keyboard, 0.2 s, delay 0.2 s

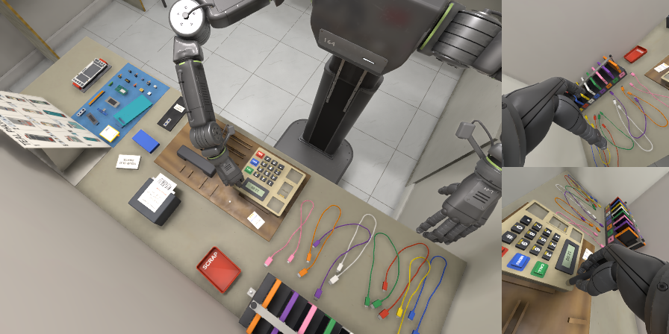R -76 819 275, -3 100 1, 63 3 -78, 8, tips 12 29 104, 20 50 105, 5 50 105, -8 34 50, -17 33 45. L 347 530 106, 0 100 0, 58 0 81, 81, tips 13 10 103, 18 -89 104, 3 -90 105, -11 -90 102, -24 -88 86. Base. Camera 1738, -3 93 36, 100 3 0

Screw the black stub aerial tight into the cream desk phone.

R> d2 e14 x8 middle -1 -1 -1 little 0 1 0 L> s1
